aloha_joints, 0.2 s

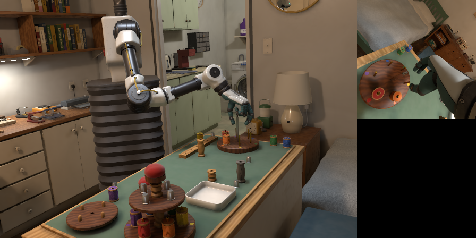R joints -2 36 109 14 -75 36, 441 -421 133, -2 -6 -100, 91 -42 0, 38, tips 15 21 125, 24 73 125, 6 73 126, -10 40 66, -22 39 59. Torso joints 446. Base. Camera 17 -1673 479, 13 96 -24, 99 -15 -7
[-0.029, 0.635, 1.904, 0.236, -1.302, 0.627, 0.39, 0.015, 0.021, 0.125, 0.024, 0.073, 0.125, 0.006, 0.073, 0.126, -0.010, 0.040, 0.066, -0.022, 0.039, 0.059, 0.446, 0.000, 0.000, 0.000]

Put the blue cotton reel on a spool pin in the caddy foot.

[0.165, 0.596, 1.739, 0.299, -1.293, 0.327, 0.39, 0.015, 0.020, 0.124, 0.024, 0.073, 0.125, 0.006, 0.073, 0.125, -0.010, 0.040, 0.066, -0.021, 0.039, 0.060, 0.446, 0.000, 0.000, 0.000]
